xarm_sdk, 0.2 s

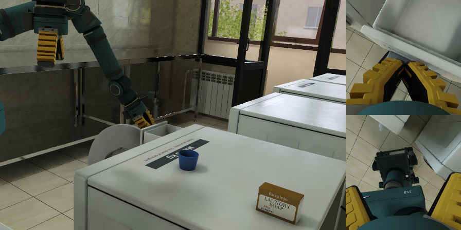R 379 -131 1141, 0 0 -100, 0 -100 0, 87. L 655 357 842, 60 -9 -80, -40 -89 -20, 0. Camera 518 -937 1252, 17 95 -26, 99 -15 7
right.set_servo_cartesian([379.0, -130.7, 1140.8, 180.0, 0.0, 0.0])
right.set_gripper_position(848)
left.set_servo_cartesian([654.9, 356.8, 842.2, -165.9, -34.8, -32.2])
left.set_gripper_position(0)

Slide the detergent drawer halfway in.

right.set_servo_cartesian([379.3, -130.7, 1140.6, 180.0, 0.0, 0.0])
left.set_servo_cartesian([674.1, 338.7, 843.2, -165.9, -35.0, -32.1])
